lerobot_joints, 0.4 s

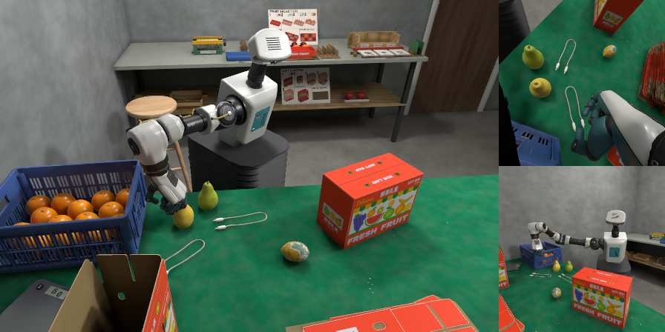R joints 47 95 84 99 -116 -46, 341 -625 182, -37 -31 -88, 63 61 -48, 13, tips 17 27 107, 18 67 108, 6 43 74, -10 40 66, -22 39 60. Torso joints 118. Base. Camera 1006 -974 781, -58 60 -55, 72 70 0
{"j1.pos": 46.8, "j2.pos": 94.7, "j3.pos": 83.8, "j4.pos": 99.4, "j5.pos": -115.5, "j6.pos": -46.4, "grip.pos": 14, "thumb_x.pos": 17.3, "thumb_y.pos": 26.7, "thumb_z.pos": 106.6, "index_x.pos": 17.8, "index_y.pos": 66.8, "index_z.pos": 107.7, "middle_x.pos": 6.2, "middle_y.pos": 43.4, "middle_z.pos": 74.2, "ring_x.pos": -10.1, "ring_y.pos": 40.3, "ring_z.pos": 66.3, "little_x.pos": -21.6, "little_y.pos": 39.4, "little_z.pos": 59.7, "t1.pos": 118.5, "forward.pos": 0.0, "left.pos": 0.0, "turn_left.pos": 0.0}

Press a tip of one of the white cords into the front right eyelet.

{"j1.pos": 25.9, "j2.pos": 108.3, "j3.pos": 85.4, "j4.pos": 111.2, "j5.pos": -106.5, "j6.pos": -67.3, "grip.pos": 14, "thumb_x.pos": 17.3, "thumb_y.pos": 26.5, "thumb_z.pos": 106.7, "index_x.pos": 17.8, "index_y.pos": 67.0, "index_z.pos": 107.7, "middle_x.pos": 6.2, "middle_y.pos": 43.4, "middle_z.pos": 74.3, "ring_x.pos": -10.1, "ring_y.pos": 40.3, "ring_z.pos": 66.4, "little_x.pos": -21.3, "little_y.pos": 39.4, "little_z.pos": 59.8, "t1.pos": 118.5, "forward.pos": 0.0, "left.pos": 0.0, "turn_left.pos": 0.0}
